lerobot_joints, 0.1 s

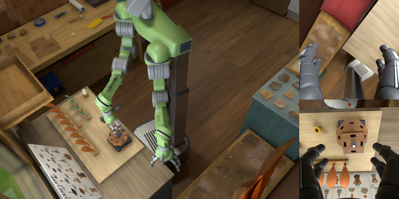R joints -49 6 81 19 50 -133 -5, 399 176 214, -1 0 -100, -24 97 0, 102, tips 18 -60 147, 18 59 147, -18 59 147, -18 -59 147. L joints 65 -42 84 73 133 131 -153, 236 536 189, 9 18 -98, 77 -64 -5, 126, tips 18 74 147, 18 -74 147, -18 -74 147, -18 74 147. Torso joints 826. Base. Camera 502 1039 1540, -23 -56 -80, -88 46 -6
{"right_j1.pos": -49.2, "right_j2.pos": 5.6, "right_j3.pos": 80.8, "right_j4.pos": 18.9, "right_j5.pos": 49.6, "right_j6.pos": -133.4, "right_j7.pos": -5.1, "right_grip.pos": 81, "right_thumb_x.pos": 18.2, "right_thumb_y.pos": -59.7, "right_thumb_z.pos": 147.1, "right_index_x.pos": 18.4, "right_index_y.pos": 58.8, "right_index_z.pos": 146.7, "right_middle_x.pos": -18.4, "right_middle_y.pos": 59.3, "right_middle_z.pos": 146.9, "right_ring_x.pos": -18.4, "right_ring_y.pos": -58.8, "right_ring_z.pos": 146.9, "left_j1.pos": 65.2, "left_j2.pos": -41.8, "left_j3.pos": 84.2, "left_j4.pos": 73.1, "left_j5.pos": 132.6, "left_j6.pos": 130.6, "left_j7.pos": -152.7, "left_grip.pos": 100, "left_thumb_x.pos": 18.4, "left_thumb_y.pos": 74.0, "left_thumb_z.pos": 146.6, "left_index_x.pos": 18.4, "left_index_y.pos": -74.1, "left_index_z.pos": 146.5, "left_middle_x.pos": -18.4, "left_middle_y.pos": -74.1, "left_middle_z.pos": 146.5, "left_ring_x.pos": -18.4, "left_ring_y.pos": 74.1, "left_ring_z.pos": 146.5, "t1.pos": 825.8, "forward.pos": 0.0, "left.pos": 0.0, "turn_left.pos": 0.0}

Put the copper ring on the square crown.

{"right_j1.pos": -43.7, "right_j2.pos": 10.0, "right_j3.pos": 77.0, "right_j4.pos": 17.5, "right_j5.pos": 50.4, "right_j6.pos": -134.2, "right_j7.pos": -8.8, "right_grip.pos": 69, "right_thumb_x.pos": 18.2, "right_thumb_y.pos": -54.7, "right_thumb_z.pos": 147.1, "right_index_x.pos": 18.4, "right_index_y.pos": 46.5, "right_index_z.pos": 146.7, "right_middle_x.pos": -18.4, "right_middle_y.pos": 48.2, "right_middle_z.pos": 146.9, "right_ring_x.pos": -18.4, "right_ring_y.pos": -47.7, "right_ring_z.pos": 147.0, "left_j1.pos": 65.1, "left_j2.pos": -41.9, "left_j3.pos": 84.7, "left_j4.pos": 72.8, "left_j5.pos": 132.6, "left_j6.pos": 130.6, "left_j7.pos": -152.6, "left_grip.pos": 100, "left_thumb_x.pos": 18.4, "left_thumb_y.pos": 74.0, "left_thumb_z.pos": 146.6, "left_index_x.pos": 18.4, "left_index_y.pos": -74.1, "left_index_z.pos": 146.5, "left_middle_x.pos": -18.4, "left_middle_y.pos": -74.1, "left_middle_z.pos": 146.5, "left_ring_x.pos": -18.4, "left_ring_y.pos": 74.1, "left_ring_z.pos": 146.5, "t1.pos": 824.6, "forward.pos": 0.0, "left.pos": 0.0, "turn_left.pos": 0.0}
